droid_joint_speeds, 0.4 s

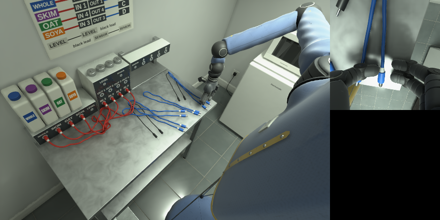R joints 89 79 -120 126 -66 -14 -136, 445 -487 6, -5 3 -100, -2 -100 -3, 22, tips 0 -23 158, 15 22 160, -15 22 160. Torso joints 801. Base. Camera 244 391 898, 31 -55 -77, -80 -59 10

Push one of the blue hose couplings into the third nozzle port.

[0.01, 0.04, 0.01, 0.01, -0.01, 0.00, -0.10, 0.84, 0.000, -0.003, 0.005, 0.000, 0.000, 0.000, 0.000, 0.000, 0.000, -0.001, 0.000, 0.000, 0.000]
